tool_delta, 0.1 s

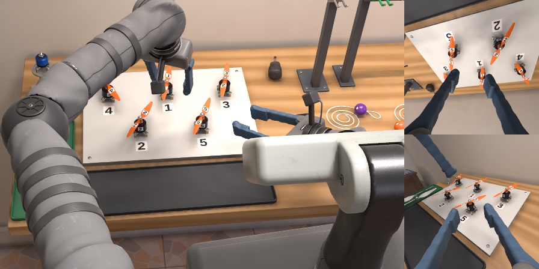R 143 989 1019, -75 28 59, 62 0 79, 50. L -22 934 1073, 10 92 37, -96 -1 28, 50. Camera 1096, 3 71 70, 100 -4 0

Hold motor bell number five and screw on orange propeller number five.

done
